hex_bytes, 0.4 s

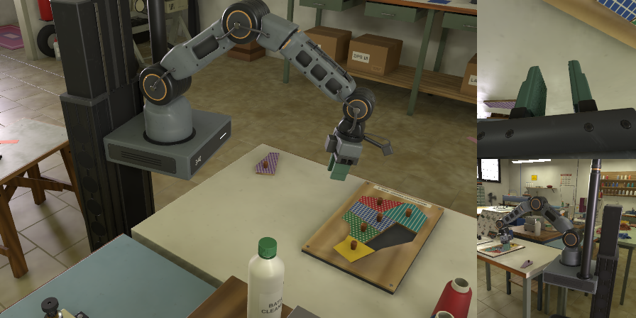R 260 606 997, -17 99 0, -1 0 -100, 30. Base. Camera 677, 0 50 87, 100 -1 0

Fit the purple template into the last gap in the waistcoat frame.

4465798A686E64F968AF7800800800
